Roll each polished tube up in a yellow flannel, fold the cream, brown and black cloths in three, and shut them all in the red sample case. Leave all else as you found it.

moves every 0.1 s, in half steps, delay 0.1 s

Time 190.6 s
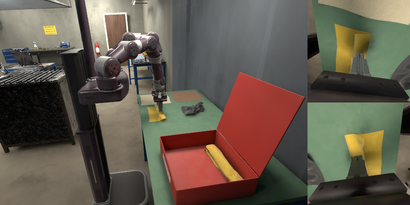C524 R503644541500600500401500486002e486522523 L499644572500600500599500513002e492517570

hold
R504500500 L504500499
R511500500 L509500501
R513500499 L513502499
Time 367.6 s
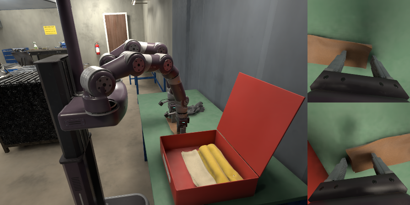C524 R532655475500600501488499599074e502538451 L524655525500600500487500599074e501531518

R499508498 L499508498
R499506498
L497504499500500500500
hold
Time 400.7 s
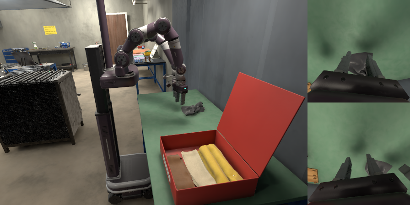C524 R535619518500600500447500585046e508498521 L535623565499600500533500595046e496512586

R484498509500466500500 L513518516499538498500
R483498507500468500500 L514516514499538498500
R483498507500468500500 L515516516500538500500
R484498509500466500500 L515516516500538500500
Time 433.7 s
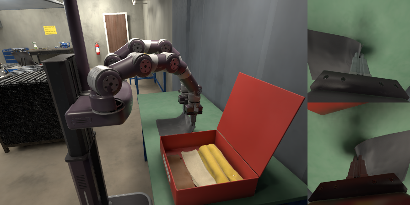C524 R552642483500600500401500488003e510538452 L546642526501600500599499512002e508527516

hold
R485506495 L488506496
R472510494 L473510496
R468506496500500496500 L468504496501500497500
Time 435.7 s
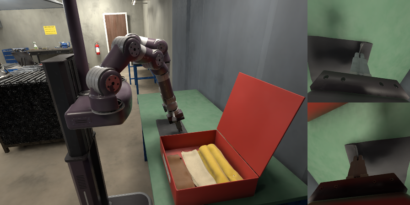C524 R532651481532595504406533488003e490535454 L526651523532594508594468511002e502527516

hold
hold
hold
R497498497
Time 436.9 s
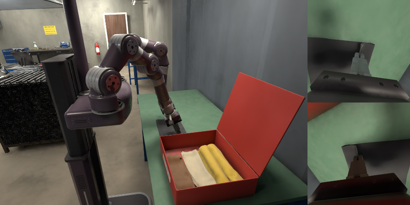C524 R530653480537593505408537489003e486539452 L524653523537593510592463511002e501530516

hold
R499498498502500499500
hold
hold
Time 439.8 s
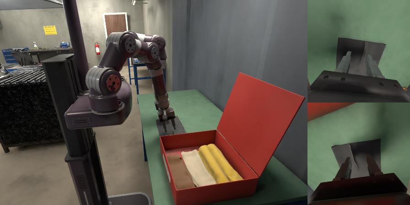C524 R514646478519598502403519488046e487525457 L509646521519598505597481512045e498520517

R460508490497500520500 L460506492495502519500
R462512491497500519500 L464510495497500519500
R464510491498500516500 L465510494498500516500
R474506493500500511500 L474506495498500512500
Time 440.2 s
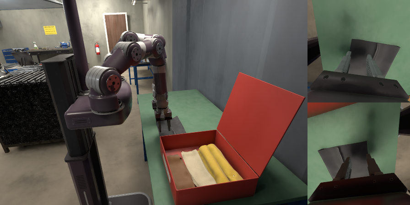C524 R506647477504600500401504488046e493522464 L501647520504600501599496512045e499520518

hold
hold
hold
L499498498
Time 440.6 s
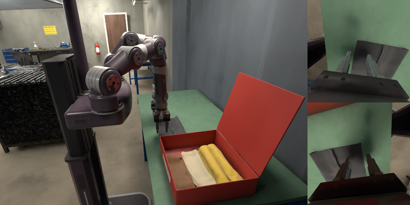C524 R503648476500600500401500488046e494523465 L498648519499600500599501512045e499521519

hold
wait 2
R499500498
hold
hold
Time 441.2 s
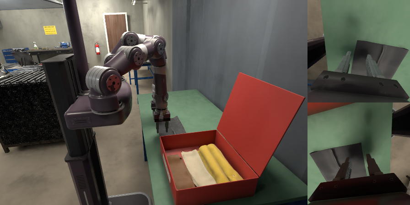C524 R503648477500600500401500488046e494523465 L498648519499600500599501512045e499521519

R499520498 L499520498
R499542498 L499540498
R499538498 L499536498
R499522498 L502520499
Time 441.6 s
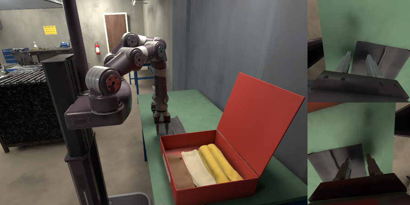C524 R503653476499600500401499488046e495527466 L498652519499600500599501512045e500526519

R499512498 L499512498
R497510497 L497510497
R499506498
hold
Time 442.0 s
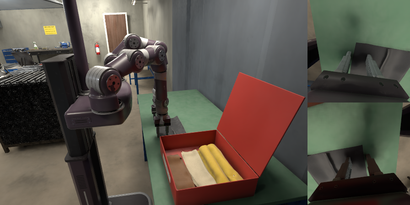C524 R503656477500600500401500488046e495530466 L498656519499600500599501512045e501529519

hold
R497504499499500503497 L499502498498500501497
L499502498498500501497
R497504497499500503497 L497502499501500502497
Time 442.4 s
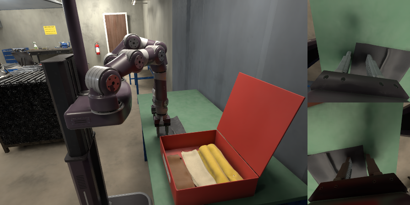C524 R503656477500600500401500488043e495531466 L498656519500600500599500512043e501529519

hold
R497504497501500502497 L495502498501500502497
hold
R497504499498500501497 L495502498499500503497
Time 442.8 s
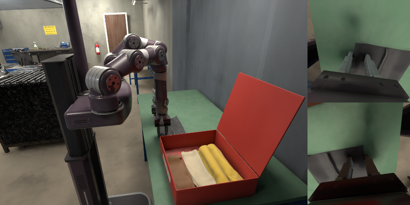C524 R503656477500600501401500488038e495530466 L499656519500600501599500512037e501529519

hold
R497504499499500503497 L497502497501500502497
hold
R497504497499500503497 L497502497498500501497
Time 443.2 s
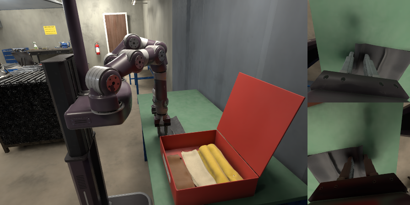C524 R503656477500600500401500488032e495530466 L499656519500600501599500512031e501529519

L497502497498500501500
R497504497500500500497 L497502499501500502497
L497502497501500502500
R497504497499500503497 L497502497498500501497
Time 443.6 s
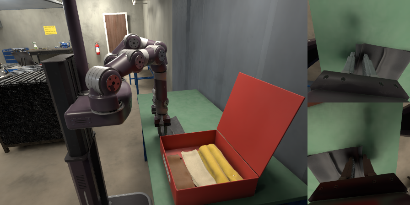C524 R503656477500600501401500488027e495530466 L499656519500600500599500512026e501529519

hold
R499504498499500503497 L496502500501500502497
hold
R497504499500500500497 L497502497501500502497
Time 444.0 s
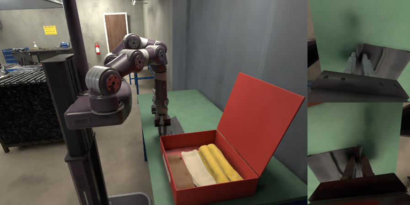C524 R503656477500600500401500488021e495530466 L498656519500600500599500512020e501529519

hold
hold
hold
R497504497499500503492 L497502499498500501492
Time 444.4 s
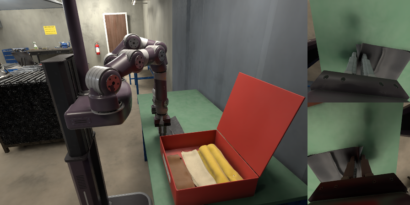C524 R503656477500600501401500488018e495530466 L498656519500600501599500512017e501529519

hold
R497504497500500500496 L497502497500500500497
hold
R499504498498500501497 L497502499501500502497
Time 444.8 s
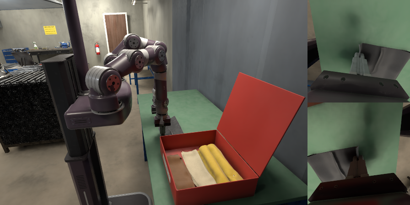C524 R503656477500600500401500488005e495530466 L498656519500600500599500512003e501529519

hold
R499504498
hold
hold
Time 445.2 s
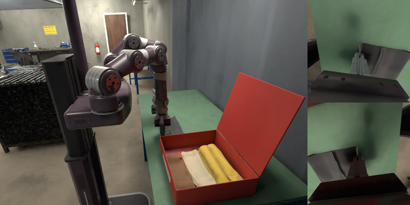C524 R503656477500600500401500488003e495531466 L498656519499600500599501512002e501529519

hold
Le505504502
hold
hold
hold
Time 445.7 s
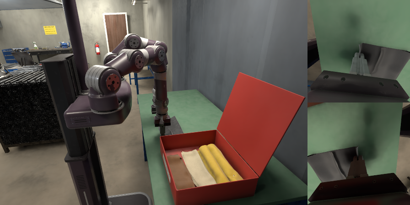C524 R503656477500600500401500488003e495531467 L498656519499600500599501512002e501529519

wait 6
R501494497 L501492497500500500500
R504482499 L504480499
R506472500502500499500 L506472500499500498500
R506470500 L506472498
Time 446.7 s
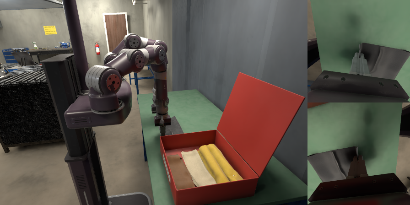C524 R504655477499600500401499488003e495529466 L499654519499600500599501512002e501528519

R510472498 L510474498
R515474500 L515476500
R518476501 L520476501
R520478501 L520478501
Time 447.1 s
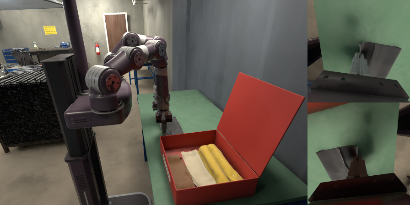C524 R506649477500600500401500488003e496524464 L501649520500600500599500512002e500522519

R524482501499500503500 L524480501501500502500
R529484503500500504500 L529484503500500506500
R529486502500500504500 L527486502500500506500
R524490501500500504500 L525488499500500504500
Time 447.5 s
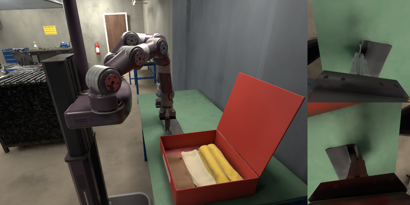C524 R512645478498600500401498488003e498522462 L507645520498600499599502512002e500519518

R520492501500502504500 L523490497500500504500
R520496503500500506500 L520496503500500506500
R525502503500500511500 L526502505500500511500
R531506503499500513500 L529508503499500513500
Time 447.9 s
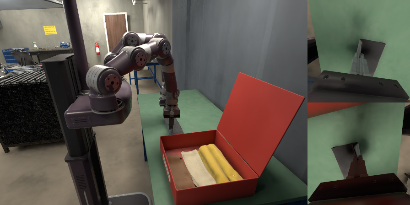C524 R517644478494600500401494488003e501522460 L512643521494600499599506512002e501518517

R533508502499500513500 L533508502499500513500
R529510503499500513500 L529510502499500513500
R522514502499500513500 L522512500499500513500
R518516501499500513500 L517514500499500513500
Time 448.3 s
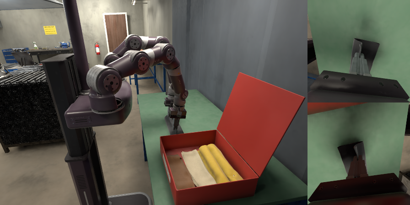C524 R524645479484599498402484488003e506529457 L519645522484599498598516512002e505523516

R515516500499500513500 L517516500499500513500
R518518501498500516500e508530493 L518520501498500516500e545536506
R520524501499500520500 L520524503499500520500e543552504
R515522500499500518500 L513522499499500518500
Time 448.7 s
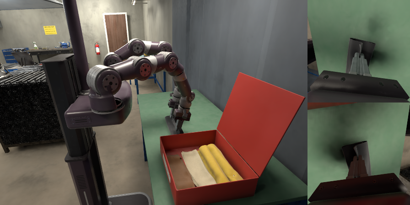C524 R528649479474597497404474488003e509539455 L523649522474597497596526512002e510531516

L506510498499500509500
hold
hold
L497496499
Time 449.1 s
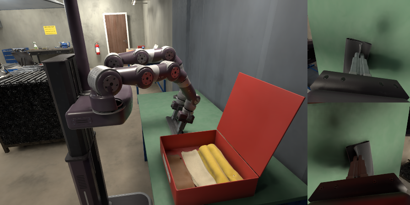C524 R530652480467594496406466488003e510547453 L525652522466594496593534512002e513537516

hold
R501500497
hold
hold
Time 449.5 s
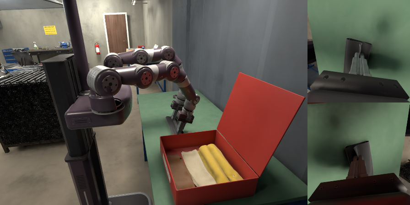C524 R530652480467594496406467488003e510548453 L525652523466594496593534512002e513537517

hold
R492498497500500500518 L495498498500500500517
R490498496 L492498497
L492498497
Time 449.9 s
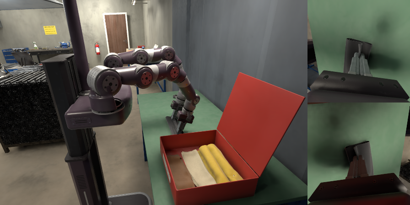C524 R530652480467594496406467489017e510547453 L525652522467594496593534512019e513537517

hold
hold
hold
hold
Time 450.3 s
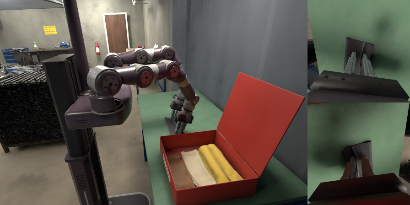C524 R529652479467594496406467488021e510547454 L524652522467594496593534512019e513536517

hold
hold
hold
R495498498
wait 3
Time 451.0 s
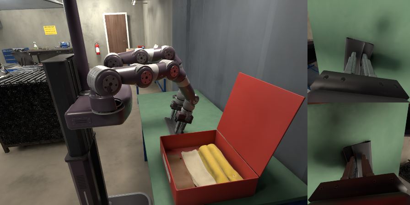C524 R528652479467594496406467488021e510546454 L524652522466594496593534512019e513536517

R508488499 L511488500
R513484499 L520478501
R507488497 L515480500
hold
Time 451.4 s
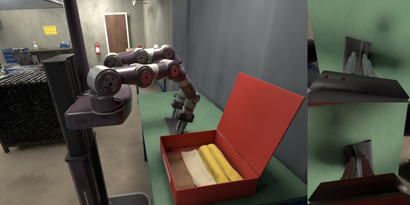C524 R530650480467594496406467489021e510546453 L526650523466594496593534512019e513535516

L499498498
R497498499
R497498499500504500528 L499498498500498500528
R495492498498514494500 L495492498503486497500
R491488495496528491500 L490488497508474493500
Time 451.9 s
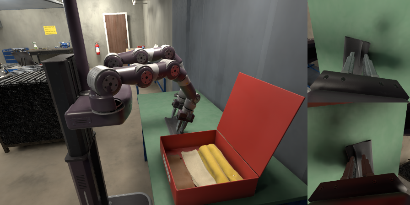C524 R530650479467594496406467491035e511546453 L527649523467594495593534513043e513535516

R488484496496534489500 L488484496509466490500
R487484494496536489500 L488484496507464491500
R490484496496534489500 L488484496507464491500
R490486496494534490500 L490484497509466490500
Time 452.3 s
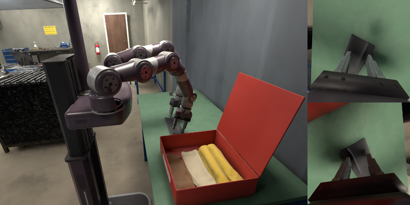C524 R528647479475597501404475515049e510537454 L525647522474596493589526537047e511529518

R490486496494534490500 L490484497509466490500
R490484496496536489500 L488486496507464491500
R488490496496536491500 L485492495506464493500
R484498498497538493500 L485498495504464494500
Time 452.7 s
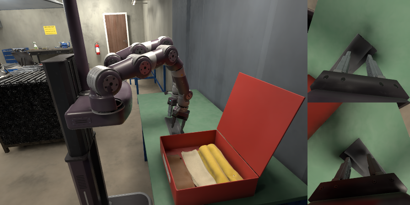C524 R526645479483598503410483540049e508529454 L523644522483598494578517560047e510523519

R484500498498538494500 L485500495502462495500
R483500496498538494500 L483500496502462495500
R483502496498538494500 L483500496502462495500
R483500496498536494500 L485500495502462495500
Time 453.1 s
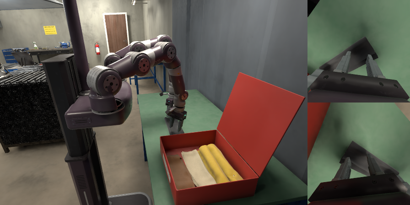C524 R523645479488599505424488564049e506526456 L520644522489599492559513580047e508521520

R483500496498536494500 L485500495502462495500
R486500497500538494500 L483500496502464495500
R486502497500538494500 L483500496502464495500
R485502495498538494500e494498502 L485500495503462497500e501498504
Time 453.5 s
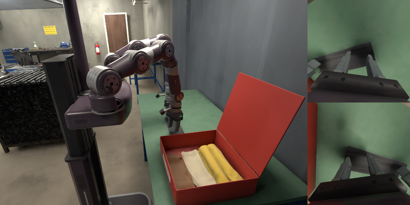C524 R520646478494600507444491582049e504524457 L517645521495599491535510593047e507520522

R488504496499534496500e493498505 L487504494504464499500
R490508497499532498500 L490510496502468499500
R492510497500532500500 L492512497500468500500
R495510498500532500500 L493510499500468500500
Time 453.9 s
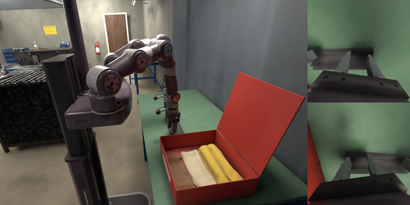C524 R518647478498600507466493594049e503524459 L515647521498600492511508599047e507520522

R493510499500532500500 L492508497500468500500
R493510499502528499500 L492508497499470498500
R495504498502518499500 L494504496499482498500
hold
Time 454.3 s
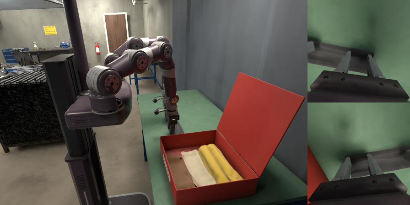C524 R517650478499600508487492599049e502526459 L514649521501600491489509599047e505523522

R499498498
hold
hold
hold
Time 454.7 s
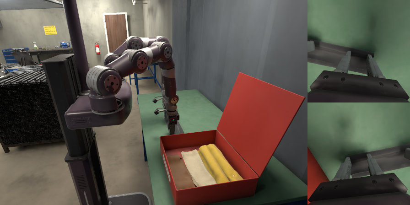C524 R517650478499600508488492599049e502526459 L514649521501600491488509599047e504523522

hold
L497498497
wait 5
Re501502502 Le489502494
Le483504490
